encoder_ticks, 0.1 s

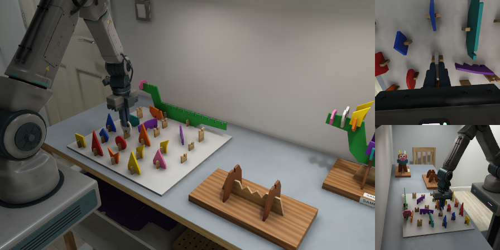R joints -3 36 13 114 -15 32 -61, 512 102 75, 0 0 -100, 100 -6 0, 5. Torso joints 519. Base. Camera -261 -702 653, 73 49 -48, 55 -83 -2
2019,2456,2192,3341,1882,2412,1353,5,519,0,0,2048

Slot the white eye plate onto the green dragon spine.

2030,2422,2206,3340,1894,2448,1343,0,519,0,0,2048
